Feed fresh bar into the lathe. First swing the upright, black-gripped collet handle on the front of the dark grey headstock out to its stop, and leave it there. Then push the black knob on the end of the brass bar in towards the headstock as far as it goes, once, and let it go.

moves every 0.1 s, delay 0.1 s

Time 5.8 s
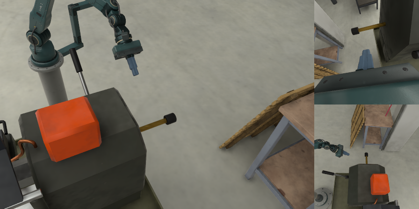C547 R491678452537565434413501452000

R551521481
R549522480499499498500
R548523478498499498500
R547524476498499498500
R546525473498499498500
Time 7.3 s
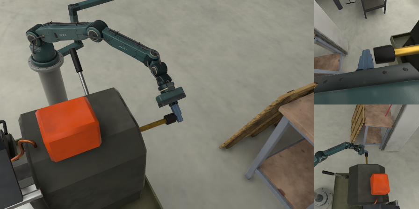C547 R535706419542559431414503449000

hold
hold
hold
R492500496
R488500494
R481500490
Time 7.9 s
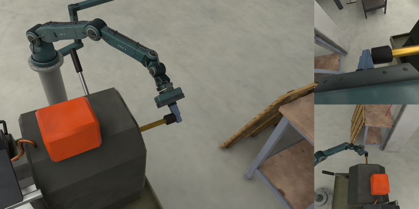C547 R534706418543559432414503449000

R477500488
R474500486
R473500486500501500500
R475500487
R477500488
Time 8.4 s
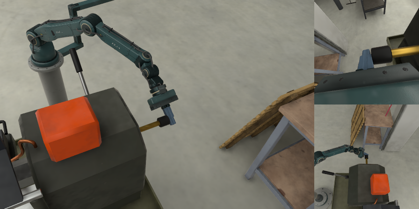C547 R527706414544559432415503448000

R479500489
R477500487
R477500487
hold
R478500488
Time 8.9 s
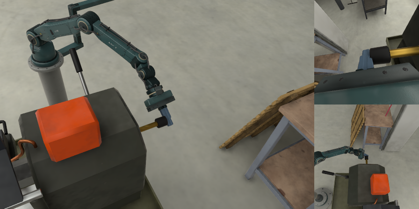C547 R525706413546558433416504447000

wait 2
R482500490
R488500493
R499500499
R509500504
R517500509
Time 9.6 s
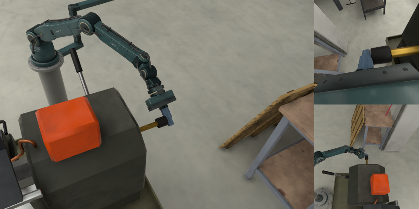C547 R528706415544559432414504448000

R517500509
R517500508
R516498509500500500540
R517491516500495500540
R520482527500490500540
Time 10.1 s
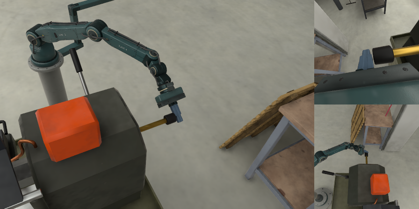C547 R536706419543559432414503449000

R515470532500486500540
R508465534500483500540
R500462532500483500540
R497466529500485500540
R496475520500489500540
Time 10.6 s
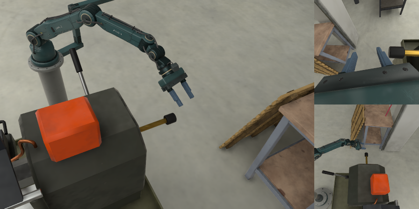C547 R541689436560559446432503427077

R497484513500493500533
R498492506500496500500
hold
hold
hold
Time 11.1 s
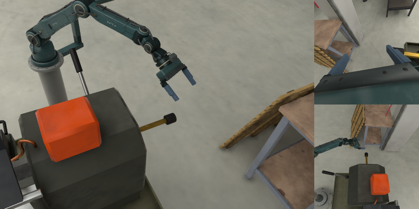C547 R540684440564558450437503423110

hold
hold
hold
hold
hold
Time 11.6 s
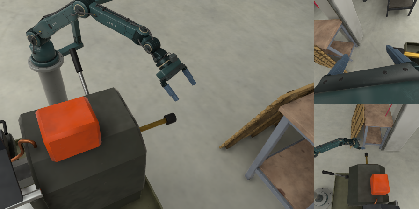C547 R540684440564558450437503423110

hold
hold
hold
hold
hold
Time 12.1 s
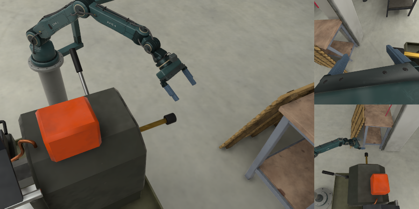C547 R540684440564558450437503423110

done
